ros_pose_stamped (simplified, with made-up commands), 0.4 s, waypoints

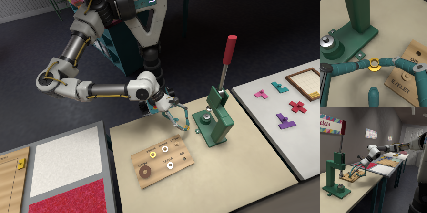R 549 20 80, 50 43 -75, 31 -90 -31, 18, tips 0 -13 200, 15 8 201, -14 8 146. Camera 828 -137 765, -53 9 -84, 30 95 -8
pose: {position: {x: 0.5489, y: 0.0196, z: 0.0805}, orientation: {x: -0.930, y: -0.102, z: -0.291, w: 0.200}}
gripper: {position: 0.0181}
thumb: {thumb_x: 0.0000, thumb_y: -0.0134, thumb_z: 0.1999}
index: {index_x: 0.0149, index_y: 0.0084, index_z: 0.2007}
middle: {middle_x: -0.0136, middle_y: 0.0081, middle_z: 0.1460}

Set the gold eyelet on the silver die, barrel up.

pose: {position: {x: 0.4971, y: 0.1026, z: 0.0913}, orientation: {x: -0.919, y: -0.177, z: -0.273, w: 0.224}}
gripper: {position: 0.0032}
thumb: {thumb_x: 0.0000, thumb_y: -0.0102, thumb_z: 0.1991}
index: {index_x: 0.0120, index_y: 0.0046, index_z: 0.1993}
middle: {middle_x: -0.0138, middle_y: 0.0076, middle_z: 0.1454}
